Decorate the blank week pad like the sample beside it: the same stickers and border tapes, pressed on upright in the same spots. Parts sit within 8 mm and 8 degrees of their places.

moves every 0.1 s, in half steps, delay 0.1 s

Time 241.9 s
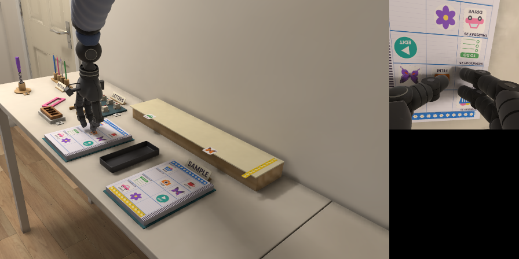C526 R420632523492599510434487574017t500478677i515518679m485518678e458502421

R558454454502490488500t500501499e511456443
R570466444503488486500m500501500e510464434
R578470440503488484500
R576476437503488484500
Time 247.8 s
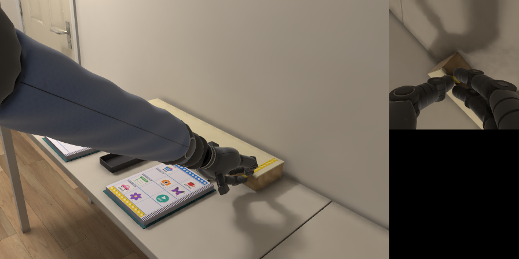C526 R542630449561557555423559524000t500489677i515507678m485508678e449517320

Rt500504498i500498499m500498499
R493498502t500505498
Rm500498499
hold
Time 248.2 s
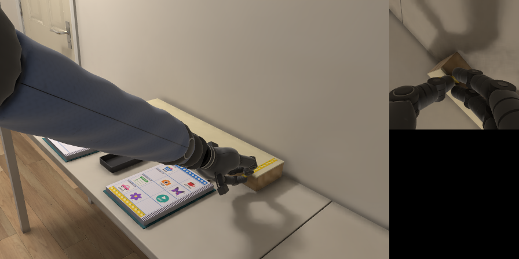C526 R542630449561557555423559524000t500489677i515506678m485506677e449517320

R496496501499500502500
R497488503497500503500e505492510
R501480504496500505500e505484510
R502474507494500506500e508482513
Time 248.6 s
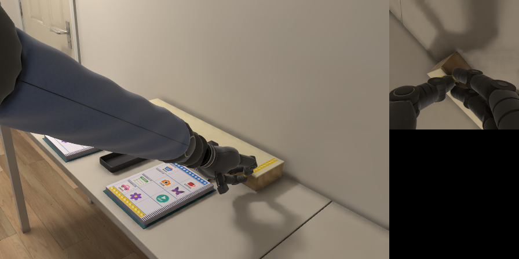C526 R542629450561558554423559524000t500490676i515506677m485505677e450516320

R504470508493500508500t500502499e509480518
R509464511490500509500m500500501
R513456517489500513500
R514458520483500518500i500499500
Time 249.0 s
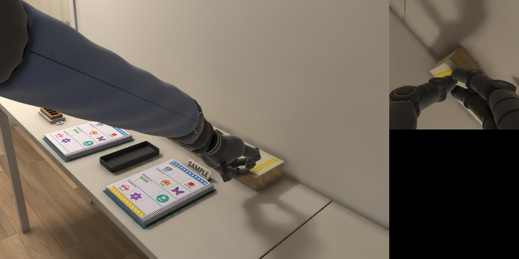C526 R544623451557564551419555521000t500491676i515506677m485506677e451510323

R519448524481500519500m500499499
R525442525480500523500
R529442527477500524500t500502499i500499500
R528444529475500523500
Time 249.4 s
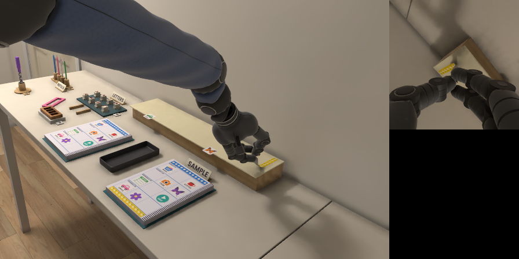C526 R548614456547577543412545514000t500492676i515506677m485506677e455502334

R530448531476502526500e528452624
R530452531476502526500i500498499e524458635
R530458529478500522500e519468642
R528464529478500520500e514482646
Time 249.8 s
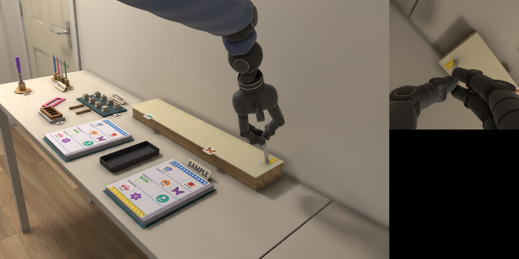C526 R555605461531591529405530508000t500492675i515507678m485506677e460491357

R526468528479500518500e509492655
R520474522482500517500
R514474515485502514500
R508476509488502511500
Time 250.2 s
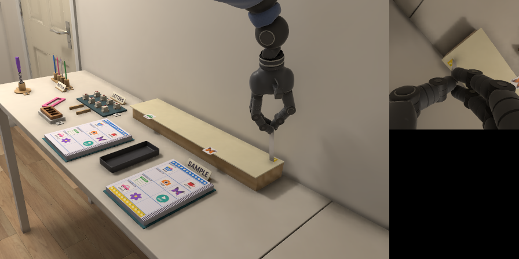C526 R561599466517597516401516505000t500492675i515506678m485506677e462487386

R502478507491500508500e494522580
R499480502494500506500t500501500
R498482499494500504500
R497480503492500504500
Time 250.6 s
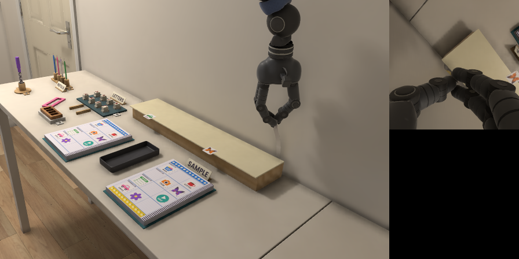C526 R563594468510599510401509504000t500492675i515506678m485506677e461488401

R495478502494500504500
R493476502494500504500i500499500
R493474496494500504500
R492482497
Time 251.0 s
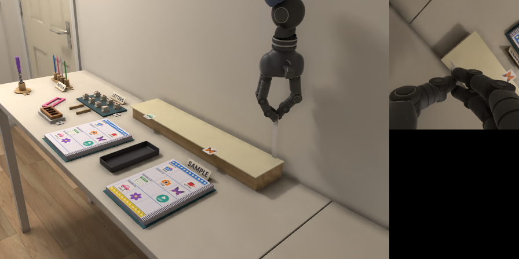C526 R563590468506600506400506504000t500492676i515506678m485506677e459487410

Rm500499500
hold
hold
R476498496500504500500
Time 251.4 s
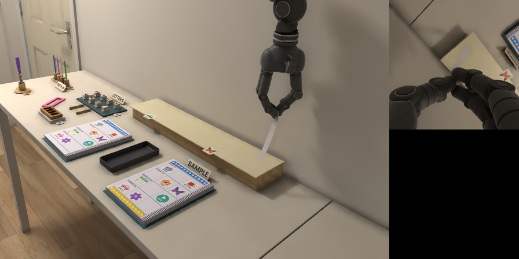C526 R563588468505600505400505504000t500492676i515506678m485506677e458487414

R454498493500508500500
R433496486500514500500
R419494485500518500500
R406494485502518501500
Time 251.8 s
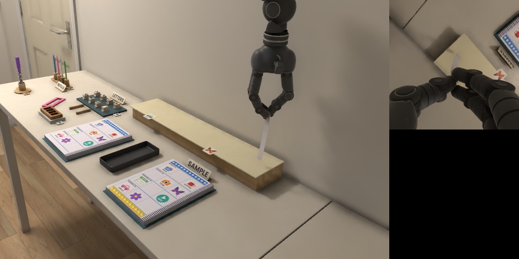C526 R554588467506600504401505510000t500492676i515506678m485506677e460482399

R399496487501520503500
R397496486501522503500
R398498489499524504500e497498440
R398498489499524504500t500502499i500498499e495498446
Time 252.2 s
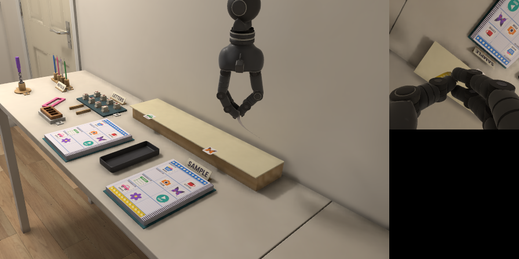C526 R533588463507600504403506525000t500492676i515506678m485506677e460479376

R398496490501524503500m500498499e493486453
R396500488501526504500e491480459
R396498488501526504500e493490464
R396500488499526504500e495504465
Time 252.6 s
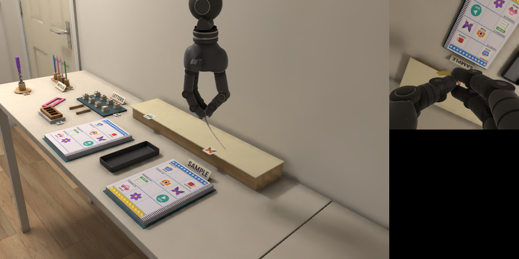C526 R512588461507600503410505543000t500492676i515506678m485506677e458475364

R398502490499528504500e496504473
R398502495501530504500e493482485
R396500496501530504500e492478487
R396502496499530504500e497496490
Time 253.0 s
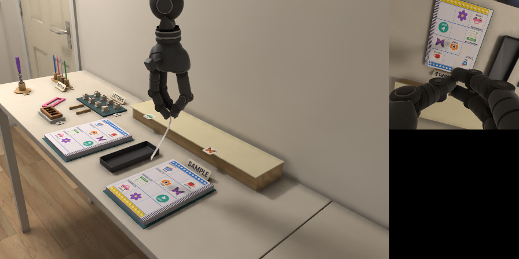C526 R489589458507600502421504561000t500492676i515506678m485506677e457473357

R397504499499532504500e501508496
R398504501499536502500e503508499
R400506502499536502500e502502505
R403506505501536504500e497478516
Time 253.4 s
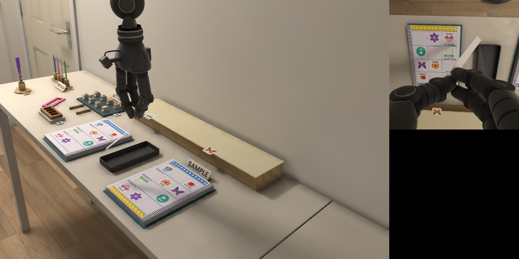C526 R467590458507600500439504579000t500492676i515506678m485506677e456472355

R410506510501536504500e497478527
R416506511499536504500e503494528
R421510513499536504500e507506530
R428510518501536503500e507510530
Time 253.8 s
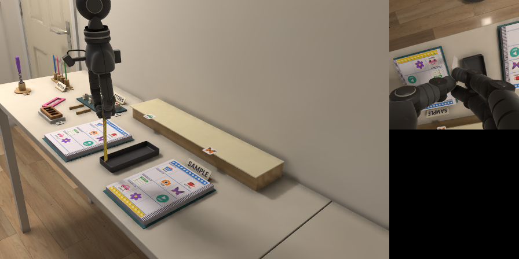C526 R447592459505600499463503593000t500492676i515506678m485506677e456468361

R434510520501536503500
R442510522499536502500
R447512524499534502500
R455512527499532502500
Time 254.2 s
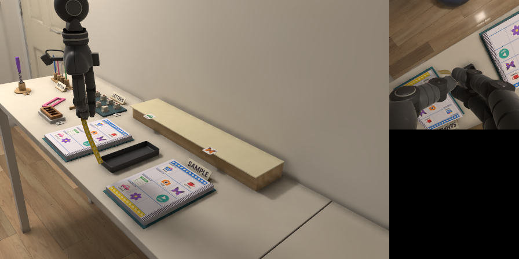C526 R433595463504600498490503599000t500492676i515506678m485506677e457469370

R464514526499528502500
R473526523498518499500e505514542
R479538518496508494500m500499500
R478538522494502494500i500499500
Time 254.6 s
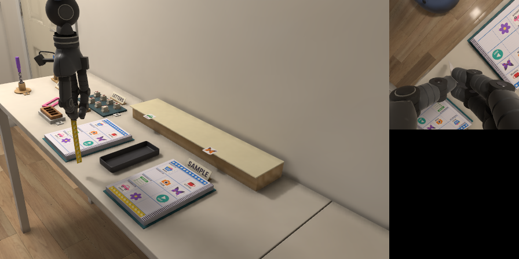C526 R426599469503600496510504599000t500492676i515506678m485506677e459472381

R472534526492500493500
R468520533494498494500e490494585
R461506540496498494500e477464592
R458496543496500494500e477466587
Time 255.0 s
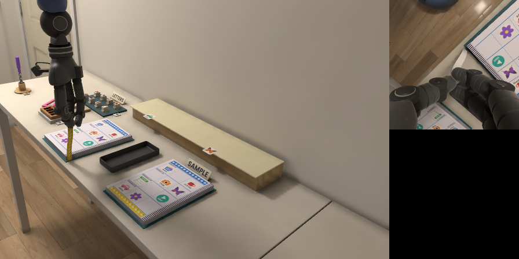C526 R421607474508599490511509599000t500492676i515506678m485506678e458473399

R458492543495500496500e481486576
R461494541497500497500e482496566
R464496538497500497500
R468496533
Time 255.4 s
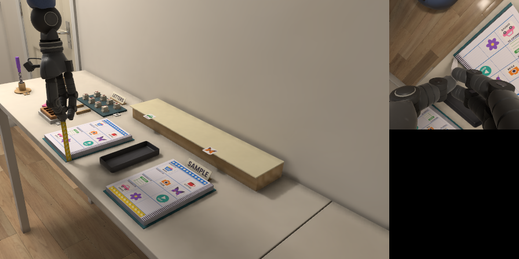C526 R412606484511598487512512599000t500492676i515506678m485506678e453467417

R474496527498500499500
R478496522498500499500e483490538
R478498520499500497500e478480541
R479498518499500497500e479480537
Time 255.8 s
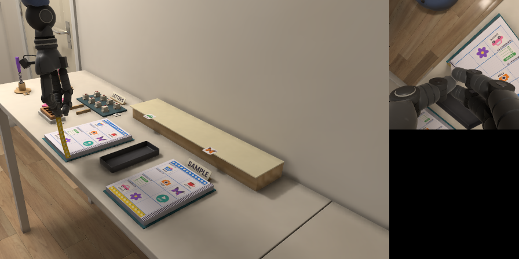C526 R407606490513598485512513598000t500492676i515506678m485506678e449466428

R482498517t500501500e482482528
R483500519e485492525
R483504518
R484508516t500502499
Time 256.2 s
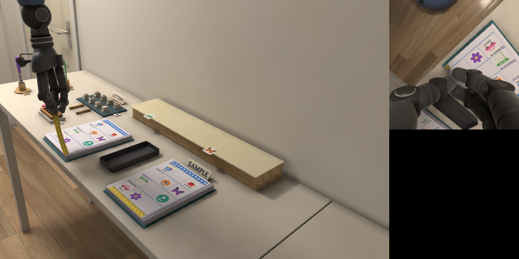C526 R403606494514598485512514598000t500492676i515506678m485506678e444462436

R485514514
R482522517i500498499
R481528519
R478534520
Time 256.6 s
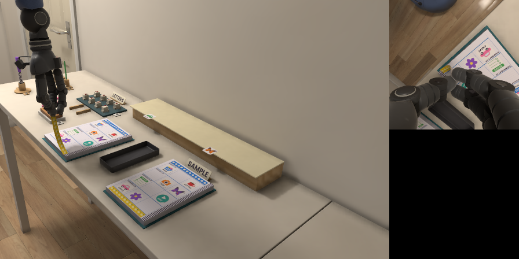C526 R400610498513598484512514598000t500492676i515506678m485506678e443465441

R478540522
R478542522501500503500e497538528
R478544522505500504500e511558510
R478542522507500504500
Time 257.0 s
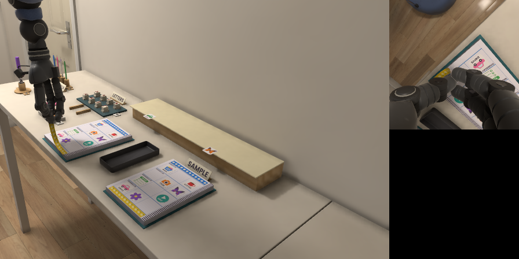C526 R396619502513598484512514598000t500492676i515506678m485506678e441473449

R479540518505500504500
R483528518505500504500
R485518514
R489508507
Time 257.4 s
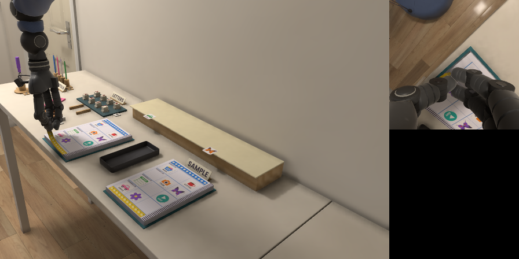C526 R392628507510599488512511599000t500492676i515506678m485506678e443483450

R495500502502500501500
hold
hold
hold
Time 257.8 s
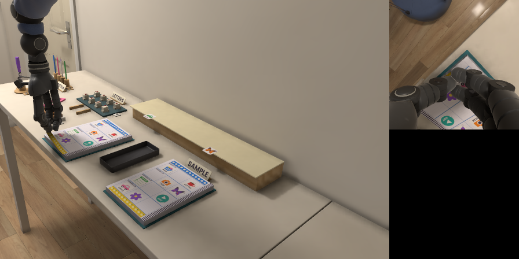C526 R391629508509599489512510599000t500492676i515506678m485506678e443485451

hold
R496500501500494500500t500501500i500499500m500499500
R496502499500488500500t500501500i500500501m500499500
R497502497499480502500t500498500i500502500m500502500
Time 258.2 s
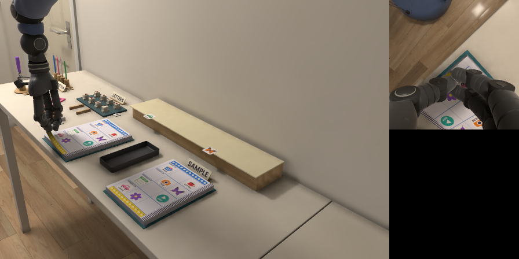C526 R391629508509599489510510599000t500492676i515506678m485506678e443485451

R499502496501474504500t500497500i500503500m500503500
R499504496502470505500t500495500i500504499m500505500
R499504497502468505500t500492500i500510499m500509500e503496491
R497504501502468505500i500510499
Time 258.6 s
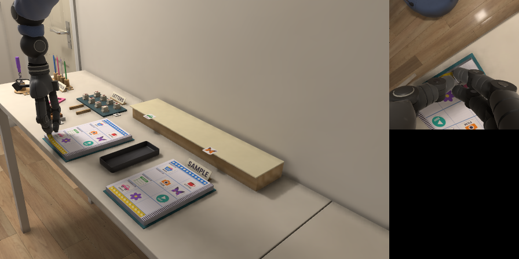C526 R391631507508599492491509599000t500489676i515509678m485508678e445485449

R497504503502470505500i500509499m500506500
R497506503504470508500i500507500
R499506504506470508500t500499501i500505501
R498506506508472507500i500503501
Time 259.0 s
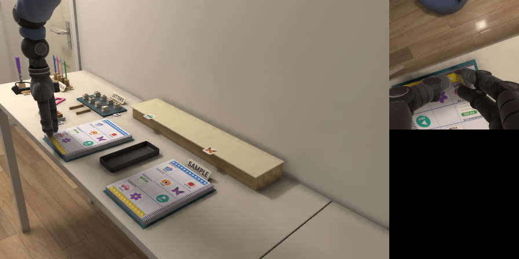C526 R391632507505600495467506594012t500483676i515519677m485516678e446484446

R498504506508476507500i500501501
R498502506505486504500i500500501
Ri500499501
R496498501500500500500i500498501
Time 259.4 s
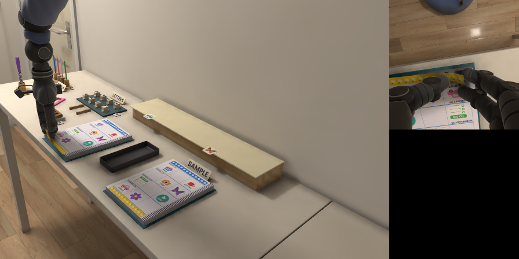C526 R391634508500600500451500587014t500482677i515521678m485517678e449486441

Ri500497500
hold
Ri500498500
Ri500498500
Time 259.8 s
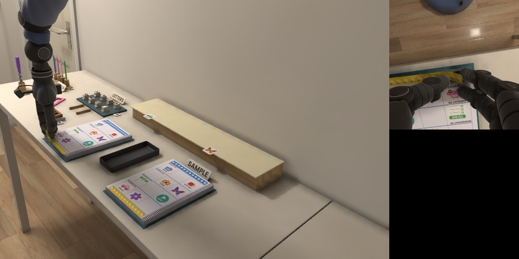C526 R391634508500600501451500587013t500482677i515518679m485517678e449486441

R498498499
hold
hold
Ri500500499
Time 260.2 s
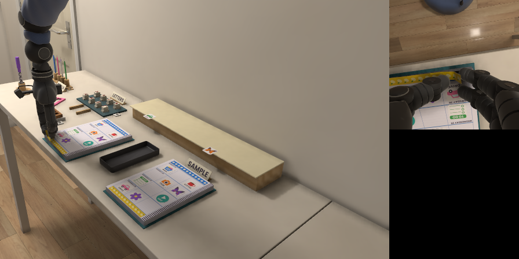C526 R391634508500600501451500587012t500482677i515516679m485517678e449486441

hold
hold
hold
hold
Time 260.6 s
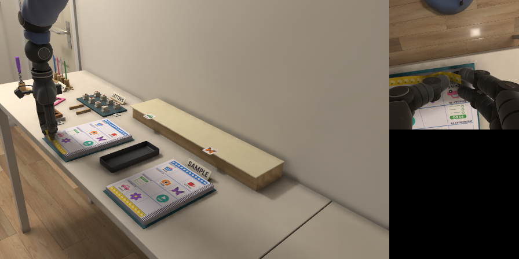C526 R391634508500600501451500587012t500482677i515516678m485517678e449486441

hold
hold
hold
Ri500501501
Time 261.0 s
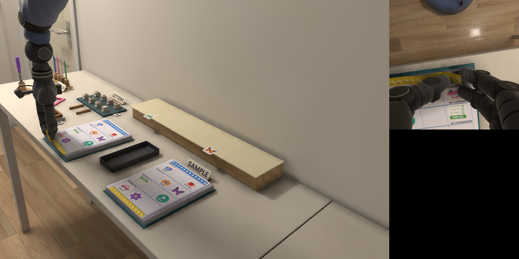C526 R391634508500600501451500587012t500482677i515516678m485517678e449486441

hold
hold
hold
hold
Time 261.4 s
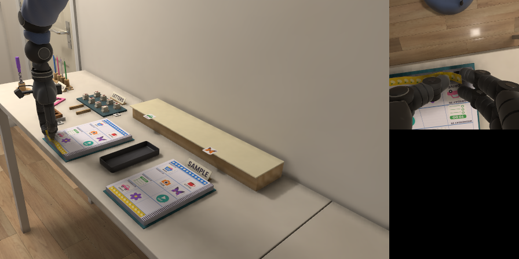C526 R391634508500600501451500587012t500482677i515517678m485517678e449486441

hold
hold
hold
hold
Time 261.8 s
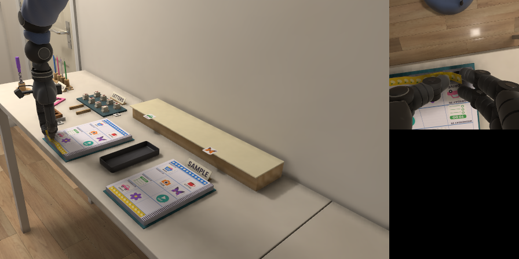C526 R391634508500600500451500587012t500482677i515517678m485517678e449486441

hold
Ri500500499
R496500499502500501500
R497502497504500506500e513506475
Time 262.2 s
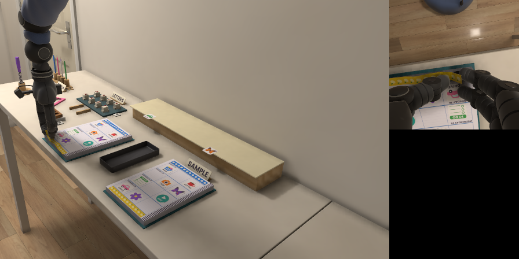C526 R391634508500600500451500587012t500482677i515517678m485517678e449486441

R497504497508500509500
R499506496509500510500
R499506497508500507500t500493499i500507500m500507500
R497504503t500487500i500511500m500510500
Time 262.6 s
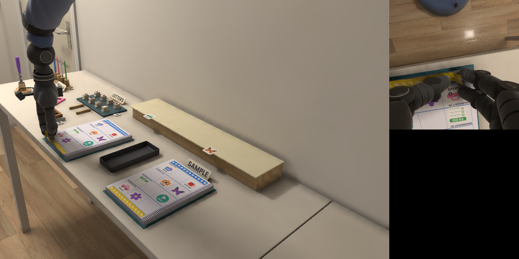C526 R391635508495600505451493587011t500483676i515517678m485517678e452488434

R494502506502498501500t500484501i500512501
R493500508502496501500t500485502i500511501
R493500508t500487502i500507501
R496500505500498500500t500490502i500499500
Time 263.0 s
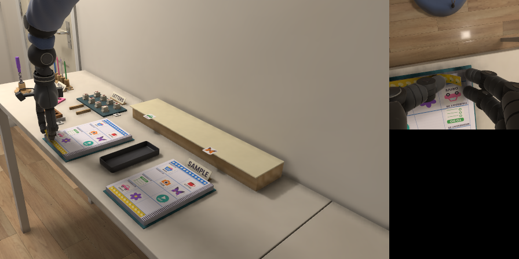C526 R390635509493599508450490586030t500474675i515528678m485526678e453489433

R497500503
R497500503500498500500t500493502i500497500
R497502501t500495502
Rt500496502
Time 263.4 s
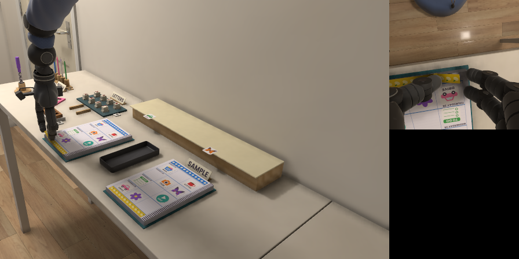C526 R390635509493599507448490585035t500469676i515527678m485526678e452489434

Rt500497502
R498498499t500503501i500493500m500494500
R498488499t500511501i500488500m500489500
R496482501501502498500t500512500i500488500m500489500
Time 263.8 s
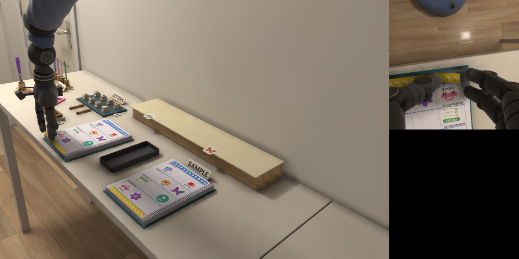C526 R390634509493599507448490585034t500469677i515526678m485526678e452489434

R488484504503508497500t500513500i500494500m500495500
R482494509503510497500t500506499i500496499m500496500
R481502513t500502499m500499500e494506517
R482504515t500505497i500494498m500494498e490504522
